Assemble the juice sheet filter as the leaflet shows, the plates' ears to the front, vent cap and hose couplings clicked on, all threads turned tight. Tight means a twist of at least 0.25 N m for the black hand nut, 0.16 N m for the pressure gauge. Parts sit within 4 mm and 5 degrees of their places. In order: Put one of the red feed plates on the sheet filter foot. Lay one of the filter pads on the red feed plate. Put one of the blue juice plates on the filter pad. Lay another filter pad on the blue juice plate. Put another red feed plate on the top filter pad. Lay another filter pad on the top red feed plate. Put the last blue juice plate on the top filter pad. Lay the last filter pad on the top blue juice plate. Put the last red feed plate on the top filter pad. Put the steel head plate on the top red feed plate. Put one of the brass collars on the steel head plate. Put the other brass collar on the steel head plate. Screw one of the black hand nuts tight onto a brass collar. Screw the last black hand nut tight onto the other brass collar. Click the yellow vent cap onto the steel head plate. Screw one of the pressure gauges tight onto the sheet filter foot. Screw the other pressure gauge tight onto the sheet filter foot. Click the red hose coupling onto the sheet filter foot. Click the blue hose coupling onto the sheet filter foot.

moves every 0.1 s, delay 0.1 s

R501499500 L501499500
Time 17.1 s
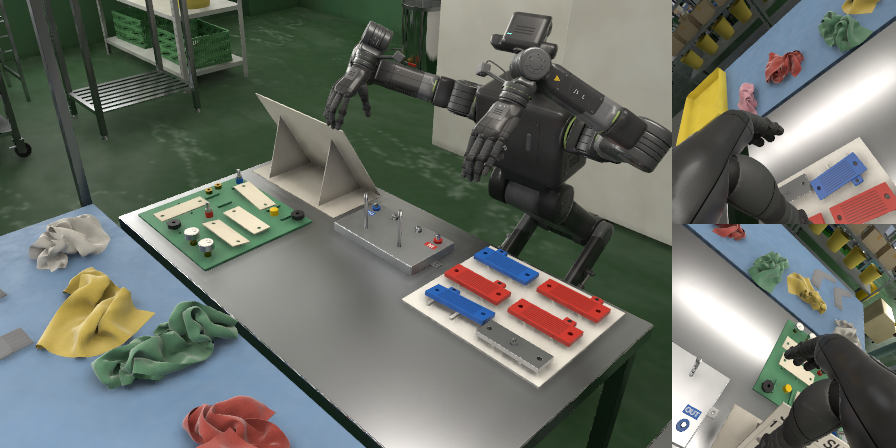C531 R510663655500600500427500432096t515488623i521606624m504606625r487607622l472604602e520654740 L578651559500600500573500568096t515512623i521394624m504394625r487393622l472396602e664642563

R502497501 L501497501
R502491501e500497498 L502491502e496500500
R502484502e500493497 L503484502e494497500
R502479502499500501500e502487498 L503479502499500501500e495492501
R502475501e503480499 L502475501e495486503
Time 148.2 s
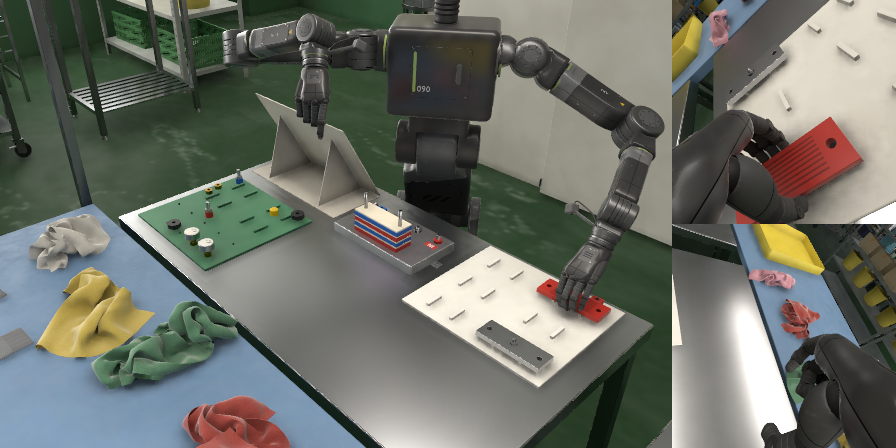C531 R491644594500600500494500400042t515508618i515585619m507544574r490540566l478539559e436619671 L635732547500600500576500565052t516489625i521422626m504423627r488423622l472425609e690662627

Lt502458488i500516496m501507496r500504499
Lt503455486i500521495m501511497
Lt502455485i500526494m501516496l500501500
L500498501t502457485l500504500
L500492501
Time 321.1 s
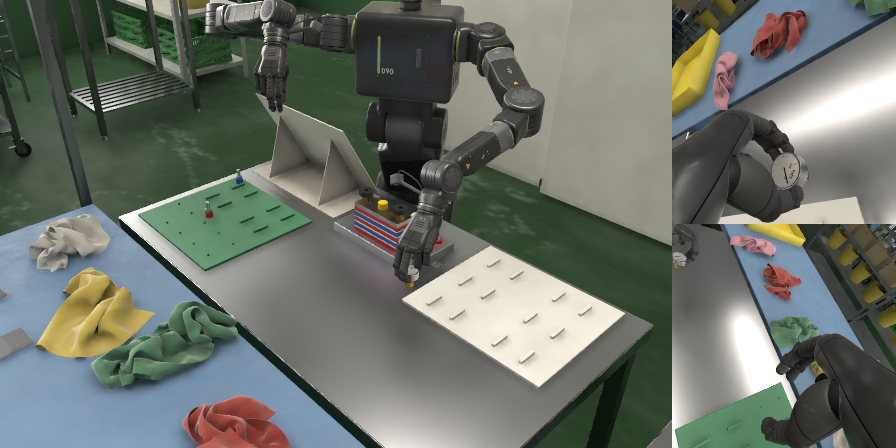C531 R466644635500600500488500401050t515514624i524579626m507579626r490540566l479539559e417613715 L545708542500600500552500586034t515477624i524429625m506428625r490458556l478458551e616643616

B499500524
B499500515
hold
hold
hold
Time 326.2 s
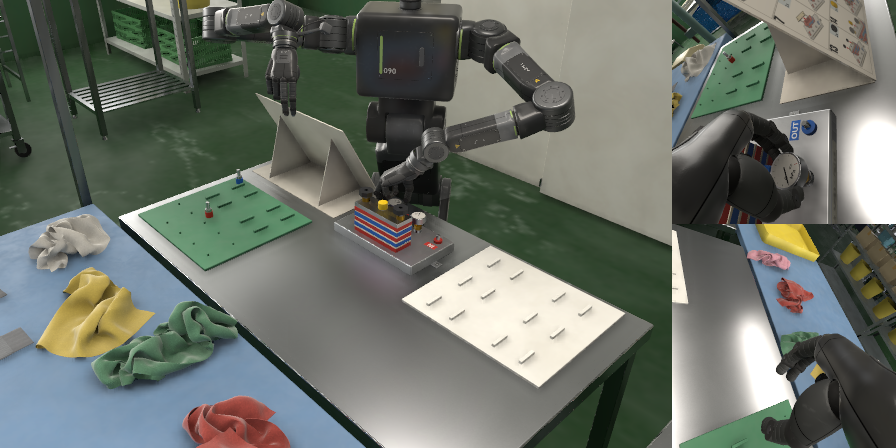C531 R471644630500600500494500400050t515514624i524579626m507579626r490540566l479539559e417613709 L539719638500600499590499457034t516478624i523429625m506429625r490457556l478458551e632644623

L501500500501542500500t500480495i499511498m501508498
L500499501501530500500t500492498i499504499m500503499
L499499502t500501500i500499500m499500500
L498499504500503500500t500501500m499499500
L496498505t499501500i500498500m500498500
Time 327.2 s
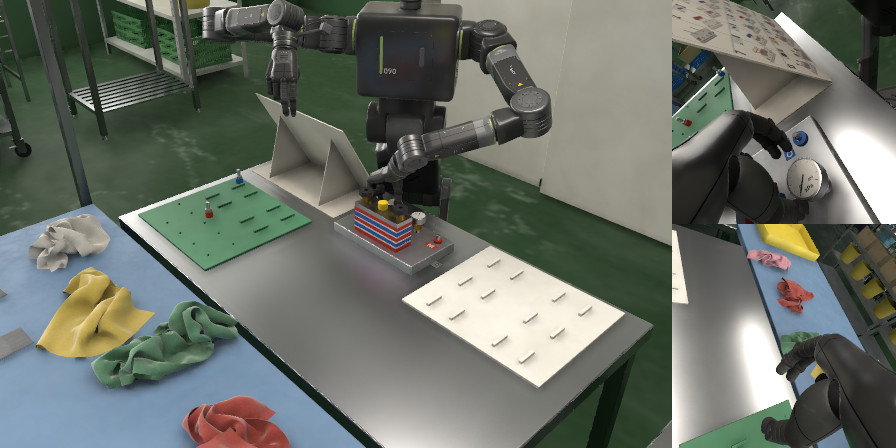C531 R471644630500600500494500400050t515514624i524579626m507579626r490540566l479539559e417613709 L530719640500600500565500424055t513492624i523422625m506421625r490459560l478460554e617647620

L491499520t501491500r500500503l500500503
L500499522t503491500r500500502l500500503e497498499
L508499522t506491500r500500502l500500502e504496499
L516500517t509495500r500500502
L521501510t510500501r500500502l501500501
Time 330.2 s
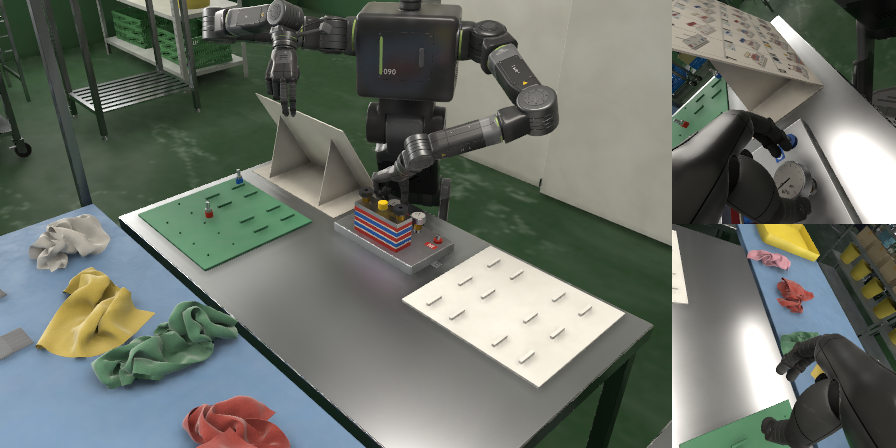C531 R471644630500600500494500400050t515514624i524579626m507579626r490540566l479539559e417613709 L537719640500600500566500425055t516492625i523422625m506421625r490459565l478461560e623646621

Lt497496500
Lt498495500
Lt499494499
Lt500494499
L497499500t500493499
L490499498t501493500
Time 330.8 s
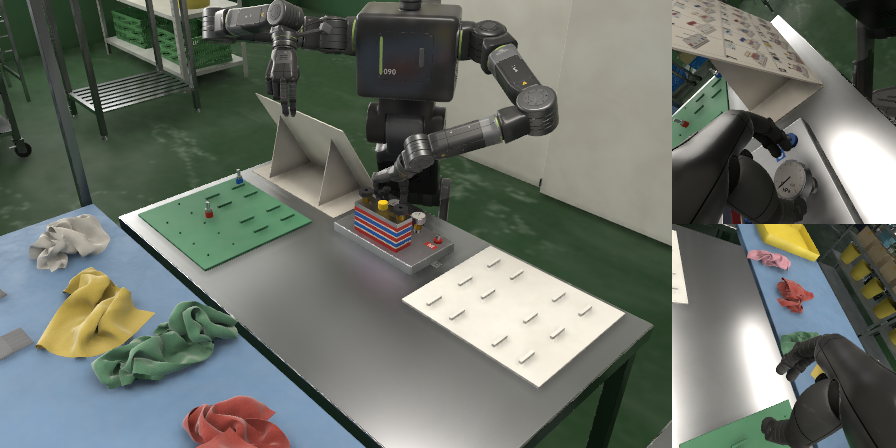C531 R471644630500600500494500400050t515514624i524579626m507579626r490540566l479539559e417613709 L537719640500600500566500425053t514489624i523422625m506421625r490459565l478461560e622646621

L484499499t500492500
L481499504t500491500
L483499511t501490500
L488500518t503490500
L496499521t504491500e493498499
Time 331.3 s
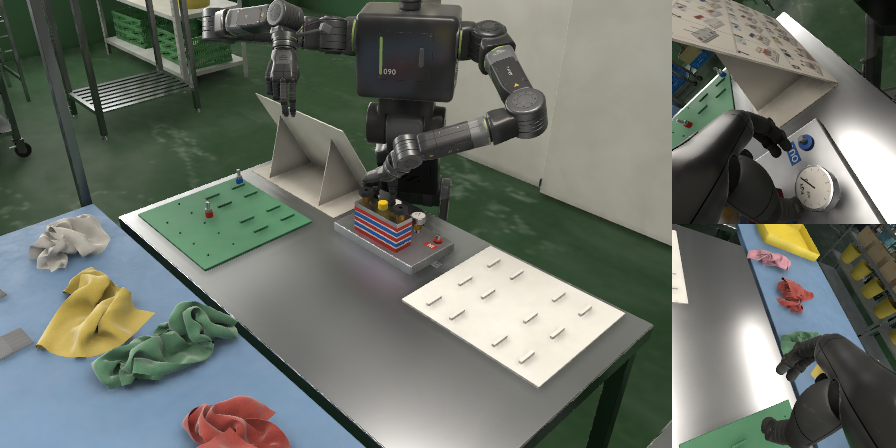C531 R470644630500600500494500400050t515514624i524579626m507579626r490540566l479539559e417613709 L528719642500600500566500424049t511485624i523422625m506421625r490459565l479461559e615647620

L504499522t506493500e500496499
L512500519t507497500
L518501513t507501500
L521500505t505505500
L521500497t503508500
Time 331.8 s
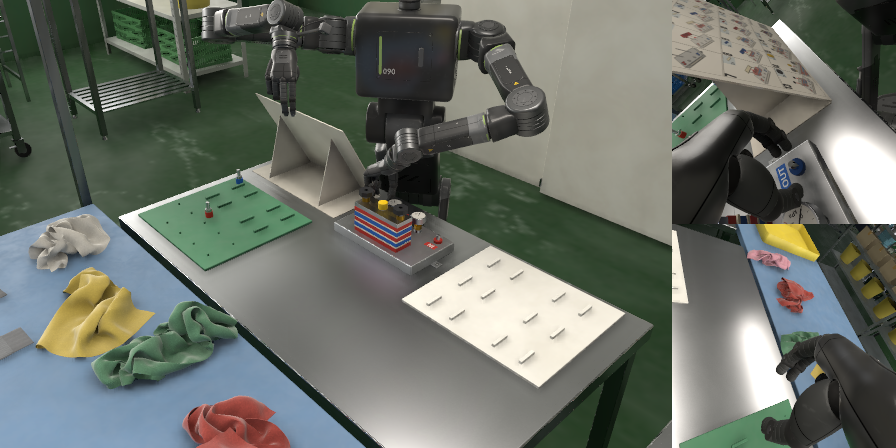C531 R471644630500600500494500400050t515514624i524579626m507579626r490540566l479539559e417613709 L533719650500600500565500424039t518475623i523422625m506421625r490459565l479461559e619646620

L519500491t500510501
L514500484t498512501
L506500480t496511501
L498500480t494509500
L491500482t492506500
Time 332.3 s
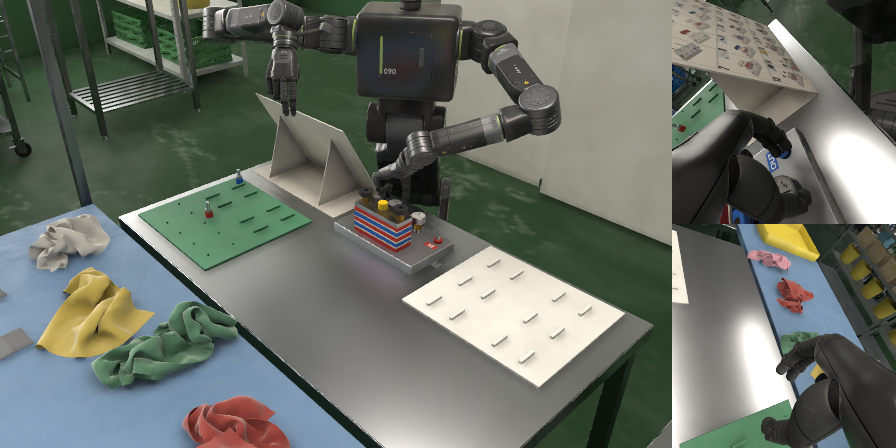C531 R471643630500600500494500400050t515514624i524579626m507579626r490540566l479539559e417613709 L538719643500600500566500425052t521488624i523422625m506421625r490459565l479461559e624646621

L485499488t492502500e485500497
L482499496t494498500e481499496
L482499503t497496500
L485500510t499494500
L489500515t501493500
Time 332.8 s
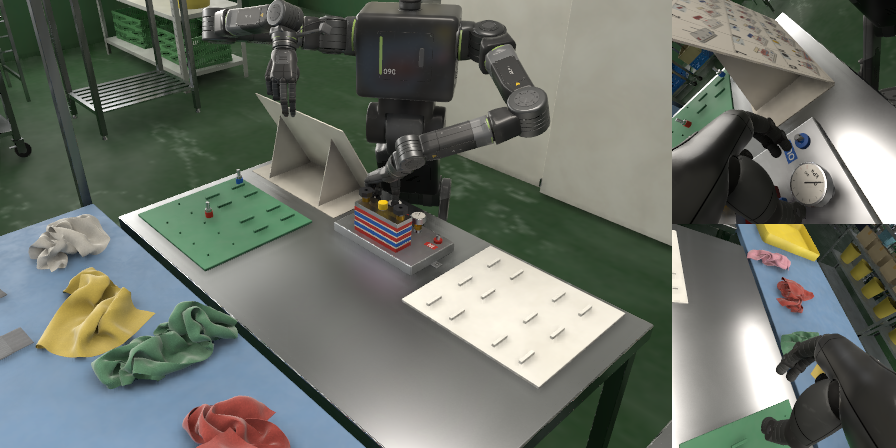C531 R471644630500600500494500400050t515514624i524579626m507579626r490540566l479539559e417613709 L529720641500600500566500424055t510491624i523422625m506421625r490459565l479461559e616646620

L496499519t503493500
L504499521t505493500
L512499519t508494501
L519500514t510497501
L523500506t510502501e518496502
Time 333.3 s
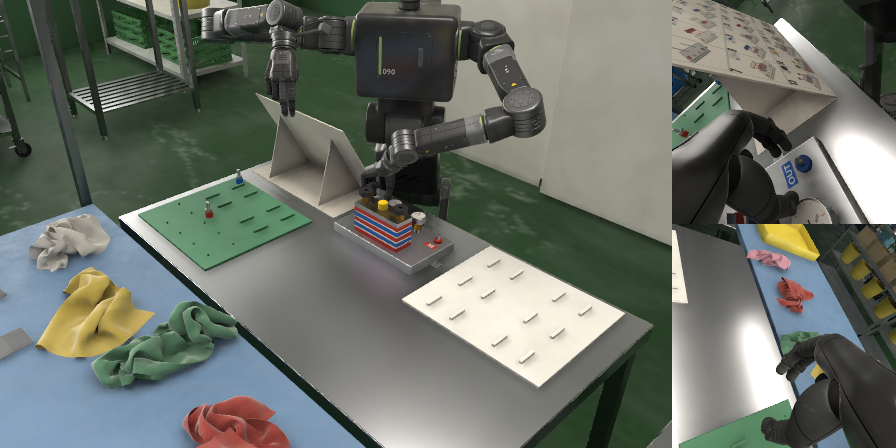C531 R470644630500600500494500400050t515514624i524579626m507579626r490540566l479539559e417613709 L530719649500600500565500424041t511477624i523422625m506421625r490459565l479461559e617646620

L523501498t509507501e519495502
L520501489t505510501
L515501483t501511501
L507501480t498511501
L498500481t496508500
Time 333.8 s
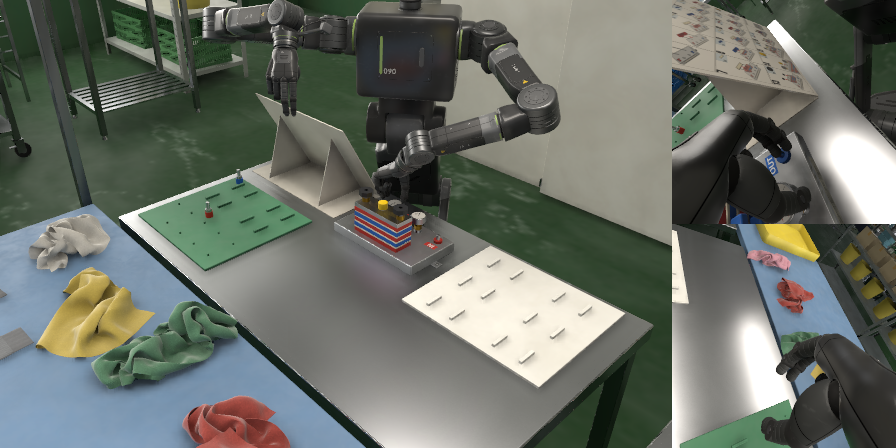C531 R471644630500600500494500400050t515514624i524579626m507579626r490540566l479539559e417613709 L538720645500600500566500425049t522485625i523422625m506421625r490459565l479461559e624645621

L494499484t494505500
Lt493501500
Lt494498500
Lt495497500
Lt497495500
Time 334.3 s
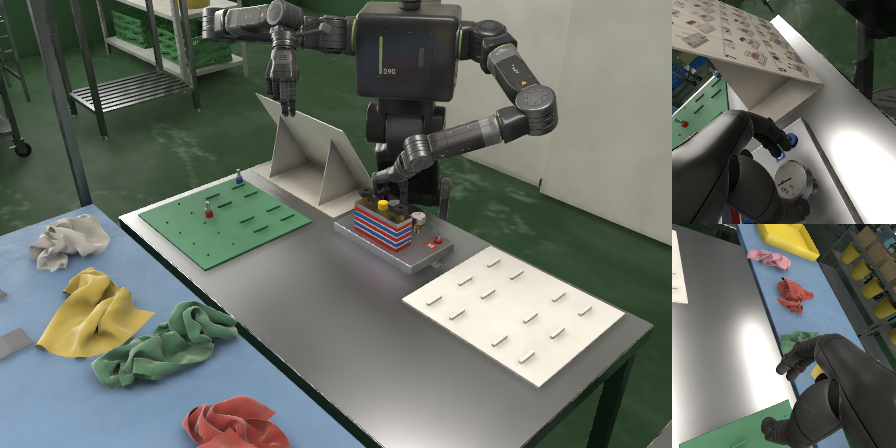C531 R471644630500600500494500400050t515514624i524579626m507579626r490540566l479539559e417613709 L537720640500600500566500425055t514491625i523422625m506421625r490459565l479461559e623645621

hold
Lt499494499
L494499499t499493499
L487499497t499493499
L482499500t499492499
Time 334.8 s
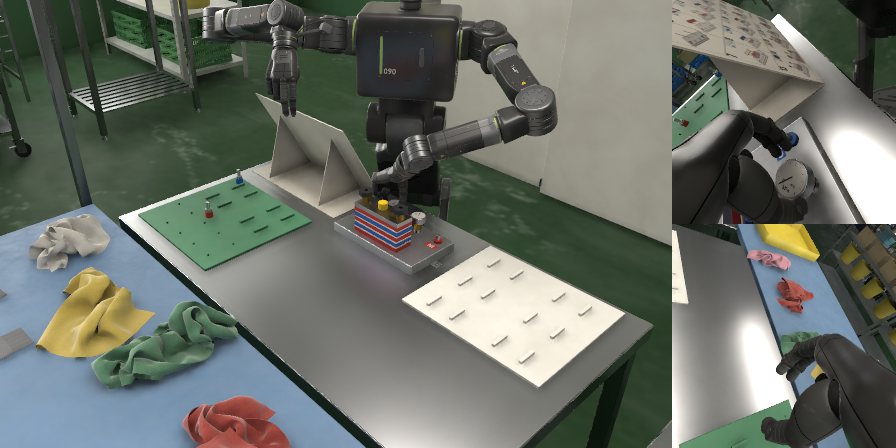C531 R471644630500600500494500400050t515514624i524579626m507579626r490540566l479539559e417613709 L534720639500600500566500425053t513490624i523422625m506421625r490459565l479461559e621646620

L481499506t500491500
L485499514t502490500e483498497
L490500519
L499500522t505492500
L507500521t507495500
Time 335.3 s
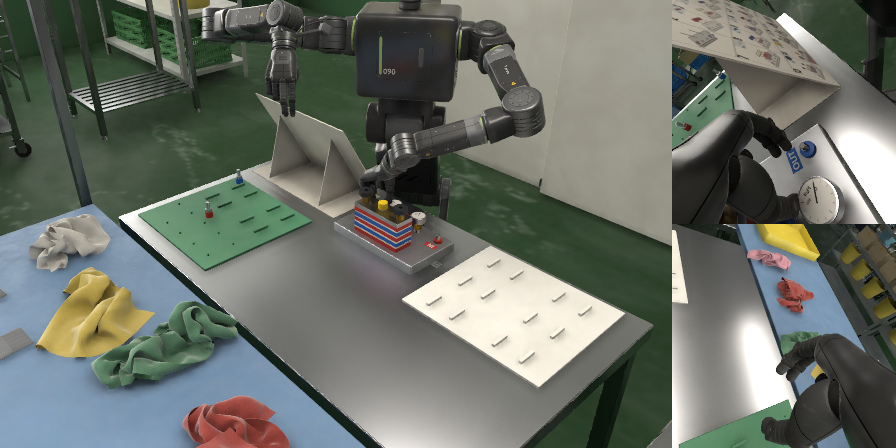C531 R470644630500600500494500400050t515514624i524579626m507579626r490540566l479539559e417613709 L528720646500600500565500424043t511479624i523422625m506421625r490459565l479461559e614646619

L515500516
L520500511t507502500
L522501503t506506501
L521501495t504509501
L517501488t501511501
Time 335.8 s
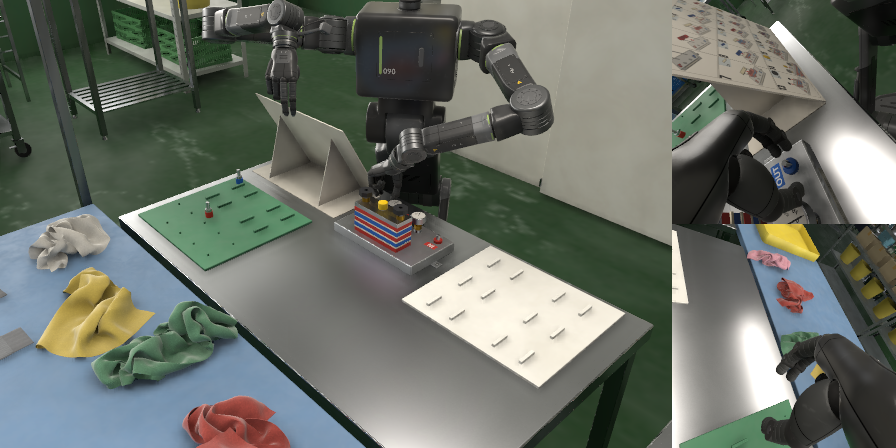C531 R471643630500600500494500400050t515514624i524579626m507579626r490540566l479539559e417613709 L536719649500600500566500424040t520476623i523422625m506421625r490459565l479461559e621645620

L512501482t498512501
L503500480t496511501
L495499481t494508500e493498498
L488499484t493504500
L484500490t493500500
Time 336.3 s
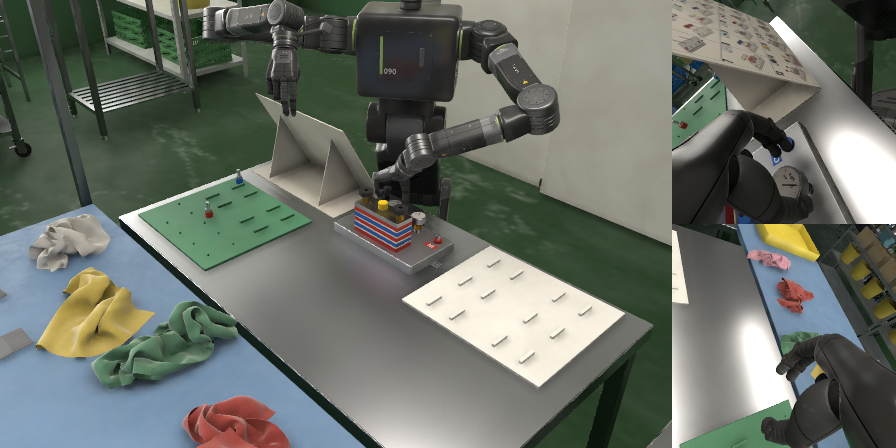C531 R471644630500600500494500400050t515514624i524579626m507579626r490540566l479539559e417613709 L536720640500600500566500425056t518492624i523422625m506421625r490459565l479461559e622645620

L482500499t495497500
L483499506t497495500
L486499512t499493500
L491500517t501491500
L499499521t503491500
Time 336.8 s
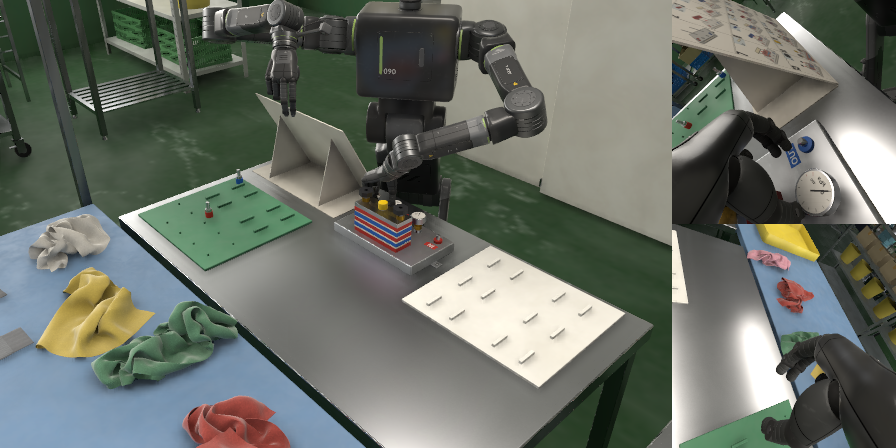C531 R471644630500600500494500400050t515514624i524579626m507579626r490540566l479539559e417613709 L528720643500600500565500424054t508490624i523422625m506421625r490459565l479461559e614646619

L507499521t506491500
L515500517t509494500
L521501512t511498501e514495501
L523501503t511504501
L522501494t508508501
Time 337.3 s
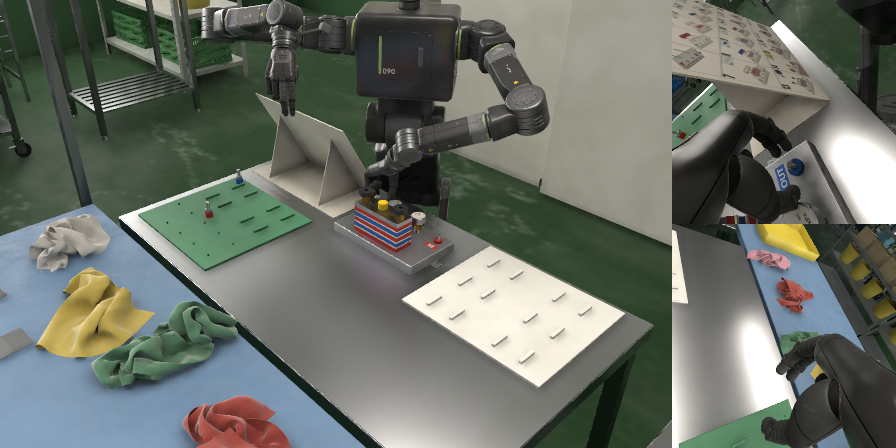C531 R471643631500600500494500400050t515514624i524579626m507579626r490540566l479539559e417612709 L533719650500600500565500424039t517475623i523422625m506421625r490459566l479461559e619644620

L518501487t504511501
L512500482t499512501
L504500481t496510501
L496500481t494507500
L497499484t493503500
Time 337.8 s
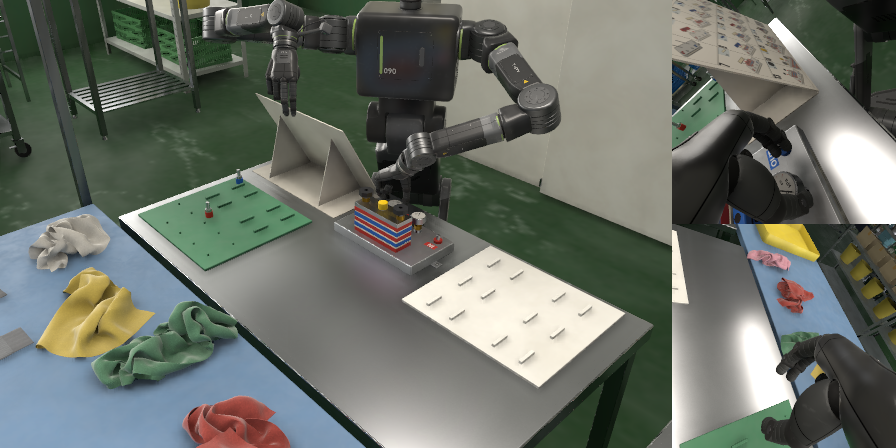C531 R471644630500600500494500400050t515514624i524579626m507579626r490540566l479539559e417613709 L538720642500600500566500425054t520490625i523422625m506421625r490459566l479461559e623645621

L503499488500499500500t494499500
L507500493500486500500t496497500e514495502
L505500497499469500500t499496500e520488502
L503499500499462500500e520485502
L502499502500463500500e520499506
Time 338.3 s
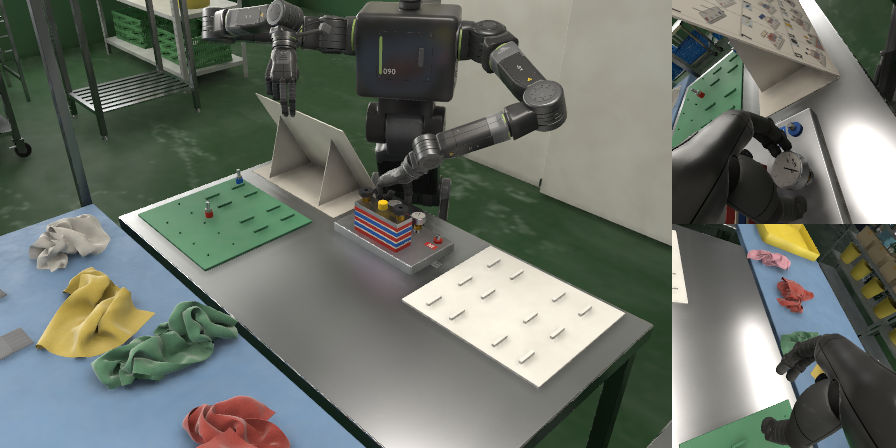C531 R471643630500600500494500400050t515514624i524579626m507579626r490540566l479539559e417613709 L539720638501600499590499457050t515486624i523422625m506421625r490459566l479461559e629641622

L500498502501470501500e520516511
L500499502501482501500
hold
L501500500499499500500
hold
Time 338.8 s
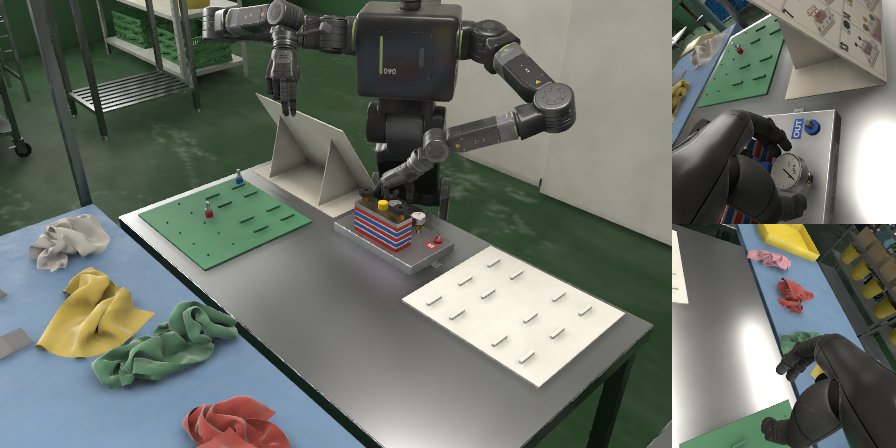C531 R471644630500600500494500400050t515514624i524579626m507579626r490540566l479539559e417613709 L538720638500600500597500478050t515486624i523422625m506421625r490459566l479461559e635646625

L501499500
hold
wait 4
Lt500496500i500504500m500504500
Lt500490500i500510500m500510500
Lt500488500i500512500m500512500
